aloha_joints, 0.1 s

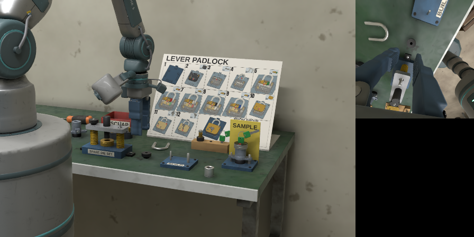R joints 3 39 118 0 23 -105, 503 -25 86, 0 0 -100, -98 -20 0, 36. Torso joints 248. Base. Camera -743 -943 518, 82 51 -25, 53 -85 1
[0.053, 0.680, 2.057, 0.007, 0.398, -1.834, 0.40, 0.248, 0.000, 0.000, 0.000]

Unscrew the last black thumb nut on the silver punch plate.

[-0.041, 0.595, 2.086, 0.008, 0.457, -1.741, 0.40, 0.248, 0.000, 0.000, 0.000]
